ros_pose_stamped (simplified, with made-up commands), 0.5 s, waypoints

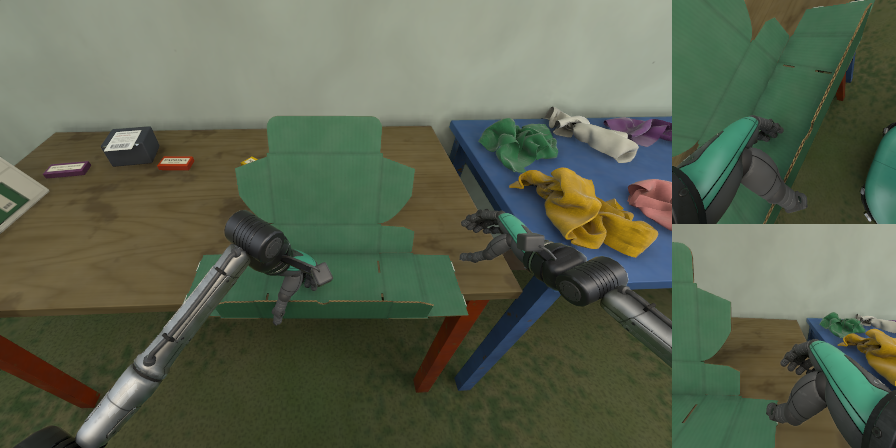R 530 -288 874, 42 51 -75, 91 -30 30, 60, tips 15 10 124, 21 84 125, 4 84 125, -12 85 121, -27 87 109. L 436 62 815, -24 16 -96, -81 51 29, 96, tips 16 8 123, 21 -105 124, 4 -106 126, -13 -107 122, -28 -104 102. Base. Head -2 40. Camera 120 -3 1336, 71 -3 -71, -3 -100 0
right_pose: {position: {x: 0.5305, y: -0.2879, z: 0.8738}, orientation: {x: -0.730, y: -0.586, z: -0.344, w: 0.072}}
right_gripper: {position: 0.0598}
right_thumb: {thumb_x: 0.0148, thumb_y: 0.0097, thumb_z: 0.1244}
right_index: {index_x: 0.0211, index_y: 0.0844, index_z: 0.1251}
right_middle: {middle_x: 0.0043, middle_y: 0.0845, middle_z: 0.1249}
right_ring: {ring_x: -0.0123, ring_y: 0.0852, ring_z: 0.1215}
right_little: {little_x: -0.0273, little_y: 0.0866, little_z: 0.1091}
left_pose: {position: {x: 0.4362, y: 0.0624, z: 0.8146}, orientation: {x: 0.478, y: -0.866, z: -0.131, w: 0.067}}
left_gripper: {position: 0.0960}
left_thumb: {thumb_x: 0.0157, thumb_y: 0.0083, thumb_z: 0.1227}
left_index: {index_x: 0.0208, index_y: -0.1055, index_z: 0.1239}
left_middle: {middle_x: 0.0040, middle_y: -0.1063, middle_z: 0.1257}
left_ring: {ring_x: -0.0129, ring_y: -0.1066, ring_z: 0.1219}
left_little: {little_x: -0.0283, little_y: -0.1042, little_z: 0.1023}
base: {forward: 0.0000, left: 0.0000, turn_left: 0.000}
head: {pan: -0.035, tilt: 0.697}

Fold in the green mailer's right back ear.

right_pose: {position: {x: 0.5575, y: -0.2921, z: 0.8777}, orientation: {x: -0.818, y: -0.401, z: -0.398, w: 0.107}}
right_gripper: {position: 0.0597}
right_thumb: {thumb_x: 0.0147, thumb_y: 0.0094, thumb_z: 0.1244}
right_index: {index_x: 0.0210, index_y: 0.0839, index_z: 0.1249}
right_middle: {middle_x: 0.0043, middle_y: 0.0837, middle_z: 0.1254}
right_ring: {ring_x: -0.0123, ring_y: 0.0856, ring_z: 0.1215}
right_little: {little_x: -0.0274, little_y: 0.0865, little_z: 0.1090}
left_pose: {position: {x: 0.4332, y: 0.0655, z: 0.8006}, orientation: {x: 0.474, y: -0.863, z: -0.155, w: 0.086}}
left_gripper: {position: 0.0959}
left_thumb: {thumb_x: 0.0147, thumb_y: 0.0068, thumb_z: 0.1230}
left_index: {index_x: 0.0207, index_y: -0.1054, index_z: 0.1239}
left_middle: {middle_x: 0.0042, middle_y: -0.1163, middle_z: 0.1247}
left_little: {little_x: -0.0283, little_y: -0.1042, little_z: 0.1024}
base: {forward: 0.0001, left: -0.0001, turn_left: 0.000}
